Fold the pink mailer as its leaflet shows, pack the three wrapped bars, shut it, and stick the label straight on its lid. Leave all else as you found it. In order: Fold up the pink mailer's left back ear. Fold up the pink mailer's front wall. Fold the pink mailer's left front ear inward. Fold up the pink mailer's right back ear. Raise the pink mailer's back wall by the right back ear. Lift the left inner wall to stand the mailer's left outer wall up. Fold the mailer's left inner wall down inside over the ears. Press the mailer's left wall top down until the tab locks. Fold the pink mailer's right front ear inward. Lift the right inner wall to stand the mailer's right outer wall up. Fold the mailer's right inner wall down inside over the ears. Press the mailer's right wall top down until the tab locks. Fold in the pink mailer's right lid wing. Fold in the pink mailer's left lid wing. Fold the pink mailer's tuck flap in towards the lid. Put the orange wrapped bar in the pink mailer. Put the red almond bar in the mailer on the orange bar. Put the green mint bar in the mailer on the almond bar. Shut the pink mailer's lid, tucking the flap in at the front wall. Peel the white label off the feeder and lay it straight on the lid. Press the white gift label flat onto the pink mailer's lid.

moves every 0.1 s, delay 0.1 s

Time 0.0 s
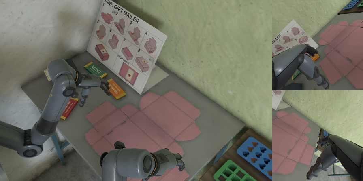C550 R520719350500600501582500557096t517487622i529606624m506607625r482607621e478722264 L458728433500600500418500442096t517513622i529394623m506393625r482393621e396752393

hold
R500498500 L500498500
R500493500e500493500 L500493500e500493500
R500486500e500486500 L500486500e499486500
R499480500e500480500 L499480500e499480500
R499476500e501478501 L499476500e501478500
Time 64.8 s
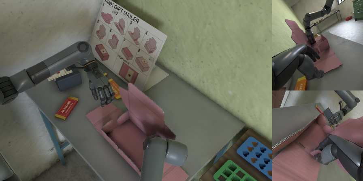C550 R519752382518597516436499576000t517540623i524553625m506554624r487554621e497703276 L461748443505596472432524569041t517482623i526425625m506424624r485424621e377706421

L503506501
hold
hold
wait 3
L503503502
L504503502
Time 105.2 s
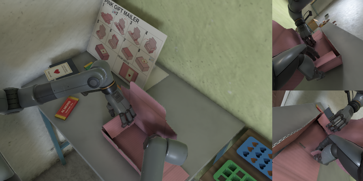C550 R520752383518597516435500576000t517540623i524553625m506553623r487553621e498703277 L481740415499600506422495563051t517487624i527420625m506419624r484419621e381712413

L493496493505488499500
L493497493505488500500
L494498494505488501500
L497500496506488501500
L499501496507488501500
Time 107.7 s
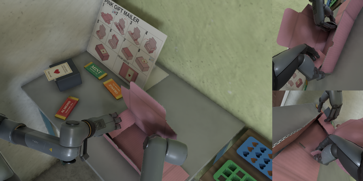C550 R520752383518597516435500576000t517540623i524553625m506553623r487553621e498703277 L472741403500586551410522463051t517487624i527420625m506419624r484419621e367723396

L501508501505500488500
L504505503503500495500
L507503505501500502500
L509502505500499505500
L509503505500499506500
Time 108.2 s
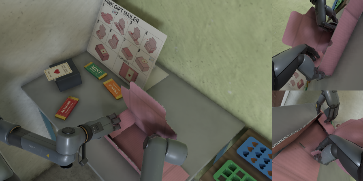C550 R520752383518597516435500576000t517540623i524553625m506553623r487553621e498703277 L474743404506583555412530464052t517488624i527420625m506419624r484419621e366723396

L508505506501499510500t500499500
L507507506501499514500
L506509505501499515500
L505510504501499515500t499498500
R501515498 L503509505501499514500m500498502
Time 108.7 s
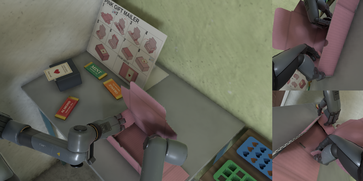C550 R520752383518597516435500576000t517540623i524553625m506553623r487554621e498703277 L476744405487581557408511463053t517489624i527420625m506420623r484419621e376723395

L502508505500499513500t499497500
L501508505499499509500
R501515499
Lt500496500
Lt500496499r500500501
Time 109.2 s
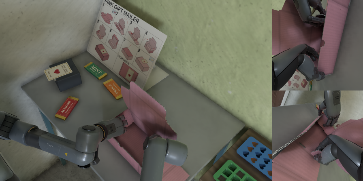C550 R520752383519597516435500576000t516540623i524553625m506553623r487554621e498703277 L476745405478578558407501463053t517489624i527420625m506419625r484419620e381723394

L499506505498500502500
L496506502498503502500t500496499
L493506499499507501500
L491506499498511501500m500501500
L490504501497514501500t500501501r500502500e475496515
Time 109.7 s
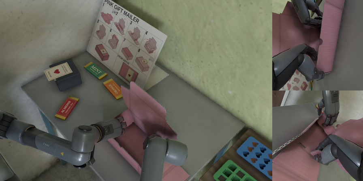C550 R520752383518597516435500576000t517540623i524553625m506553623r487553621e498703277 L474745404484578560404500473051t517485623i527420625m506416625r484417621e376723396

L490504502497515501500t500502501m500503499r500503500e473494518
L491504502498516501500m500504499
L493504503497515501500m500505499r500503500
L496503506496513501500r500503500
L498503507495512501500m500505499
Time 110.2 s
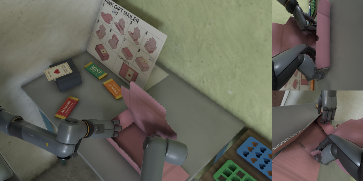C550 R520752383518597516436500576000t517540623i524553625m506553623r487553621e498703277 L471745404499580559400500499052t517487624i527420625m506417625r484419621e365720403

L498503507495513501500
L498503507495513501500
L498504508495513502500m500504500
R502515498 L501503509493513503500m500504500r500500499
L502503510491512504500
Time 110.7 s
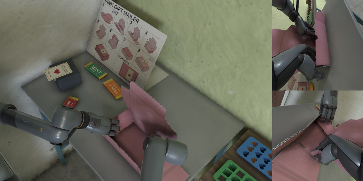C550 R520752383518597516436500576000t517540623i524553625m506553623r487553621e498703277 L470745406512585551403500524051t517487624i527420625m506419624r484420621e357714411

L503503510491512504500
L504503511490512504500r500499500
L507502514489513506500
L510502517488513507500
L512502518487513508500m500502501
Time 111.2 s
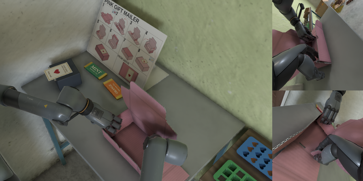C550 R520752383518597516435500576000t517540623i524553625m506553623r487553621e498703277 L472745410516593532411499546051t517487624i527420625m506420624r484420621e357704422

L513503518487513508500
L514503519488512509500m500502500
L515503519488511510500
L517502519489511510500r500500501
L516502518490511509500
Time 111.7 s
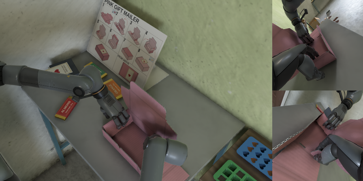C550 R520752383518597516435500576000t517540623i524553625m506553623r487554621e498703277 L479746418505600506426499568052t517487624i527419625m506419625r484419621e373692432

L511502512493507506500
hold
Lm500502500
Lr500500499
Lt500497500m500501500r500503499
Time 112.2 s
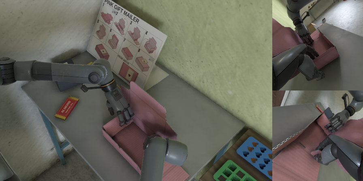C550 R520752383518597516435500576000t517540623i524553625m506553623r487553621e498703277 L481746421500600500431500572052t517487624i527419625m506419625r484419621e380690432

L502503502t500495500r500505500
L502504502m500501500
L502504502t500496500r500499500
L502505501t500496500
Lt500496500
L503505501t500496500
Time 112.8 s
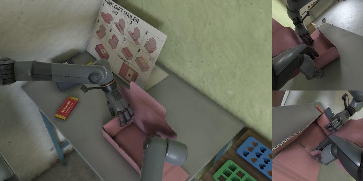C550 R520752383518597516435500576000t517540623i524553625m506553623r487553621e498703277 L481746420500600500431500572046t517482624i527419625m506419625r484420621e380691432

Lt500496500
L503504501t500496500
L503504501
L503504501t500496500
L503504500
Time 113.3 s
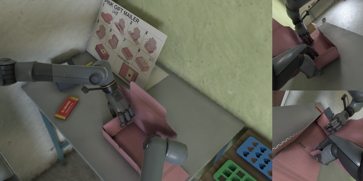C550 R520752383518597516435500576000t517540623i524553625m506553623r487553621e498703277 L482747420500600500431500572040t517476624i527419625m506419625r484419621e381691432

L503504500t500496500
Lt500497500
L503503501t500497500
L504504500t500497500
Lt500497500
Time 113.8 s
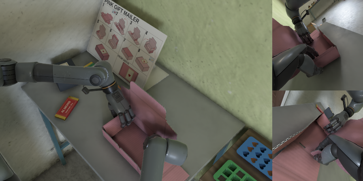C550 R520752383518597516435500576000t517540623i524553625m506553623r487553621e498703277 L482748420500600500431500572035t517471624i527419625m506419625r484419621e381691432

Lt500497500
Lt500497500
Lt500497500
Lt500497500
Lt500497500
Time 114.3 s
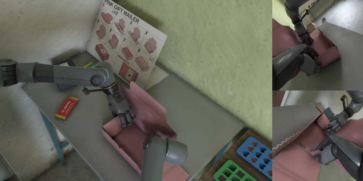C550 R520752383518597516435500576000t517540623i524553625m506553623r487553621e498703277 L483748419500600500431500572031t517467624i527419625m506419625r484419621e381691431

Lt500497500
Lt500497500
Lt500497500
Lt500496500
L502503501t500493497i500505500m500503499r500501500
Lt502483493i499511499m500507499r500503500
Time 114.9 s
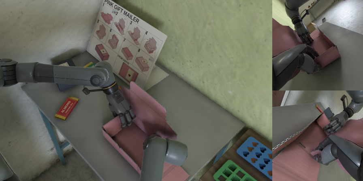C550 R520752383518597516435500576000t517540623i524553625m506553623r487553621e498703277 L483748420500600500431500572026t517462624i527419625m506419625r484420621e381691431

L503504501t503475488i499516498m500509498r500504500
L503503501t503478489r500504500
L504503499t503479490i499512497m500507498r500504500
L504504499t503480491r500504499
L504507499i499512498
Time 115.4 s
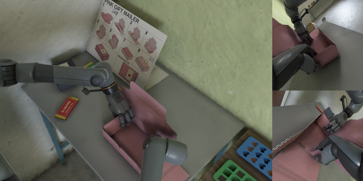C550 R520752383519597516436500576000t517540623i524553625m506553623r487553621e498703277 L482749420500600500430500572015t517457621i526426624m506424624r485424621e381692431

L504510499i499511498r500503500
R502515498 L504513500m500505499
L503514500
R502515498 Lt503480491r500503500
hold
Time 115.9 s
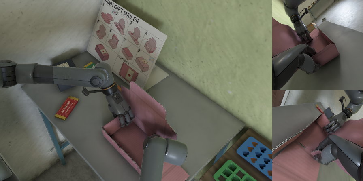C550 R520752383519597516435500576000t517540623i524553625m506553623r487553621e498703277 L482750420501600500431500572013t517456621i526428624m506426623r485426621e381692431

Lr500504499
R502516498
Rt502515495i499491497m500496499r500498499
Rt500501500i500499500m500499500r500499500
Rt500499500i500501500m500501500r500501500
Rt501499500i500502500m500502500r500502500
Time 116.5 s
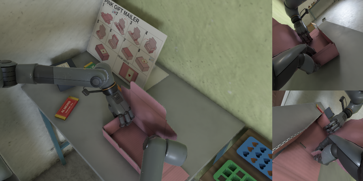C550 R519753383518597515435500576000t516537624i524552625m506554624r487554621e497703277 L482751420501600500431500572011t517456621i526429623m506427623r485427620e381692431

Rt501500499i500503500m500503500r500503500
Rt501499499i500505500m500503500r500503500
Rt501493500i501512501m500508501r499508500
Rt501486500i502518501m500512501r499513500
R502511498i502519501m500511501
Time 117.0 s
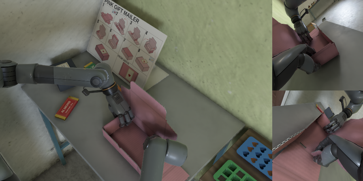C550 R520754383518597515436500577011t517531623i524556622m506562624r486562621e497703277 L482751421500600500431500572010t517456621i526429623m506428623r485428620e381692431

Ri502523501m500507500r499508500
Rt501492501i502523502
Rt501493501i502520502r500501500 L503509499
Ri502518503m500501500
R500510501t500497501i501514503
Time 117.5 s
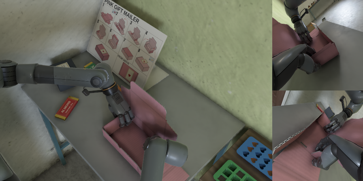C550 R520754382518597515436500577031t517522623i526570622m506569624r485570621e497703277 L482751421500600500431500572010t517455621i526429623m506428623r485428620e381692431

R500503501t500501500i500504503
R500489501i500502503
R501471501t500503500i500499501
R502452500i500495500 Li499509499m500504500r500503500
R496451500501504502500t500503500i500499500m500499500 Lt503486494i499510498r500504500
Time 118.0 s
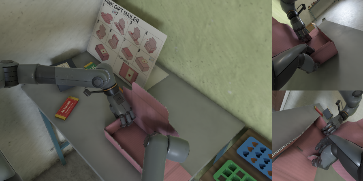C550 R520745382518597514436500577031t517523623i526573625m506570624r485570621e499701276 L483752421500600500431500572006t517451619i526429623m506428623r485428620e381693431

R488461504501512504500t501507499i500497500m500498500
R483477506500519505500t500501500i500499500m500500501 Lm500504499
R480489507500523505500t500498500m500501500 Lt503485494i499510498m500505499r500504499
R478497507501524505500
R478500508501524506500
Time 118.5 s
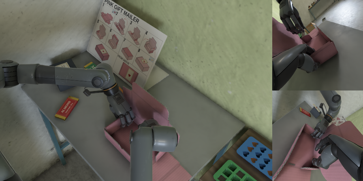C550 R511730384514598510465495593029t517525623i526570625m506569625r485570621e498701272 L483752420501600500431500572005t517451620i526430624m506429623r485429621e381693431

R479500508501524506500
R479499507501524505500
R478498507501524505500
R478499507501524506500
R478499508501525506500
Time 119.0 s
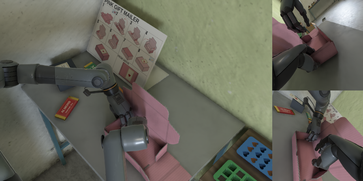C550 R498729388507599507509492599030t517524623i526570625m506570624r485570621e489711275 L483752420500600500431500572004t517451620i526430624m506429623r485429620e382693431

R477500509501525505500
R472501512501524503500
R465502517502524501500
R458503522503524500500
R454505526504523498500
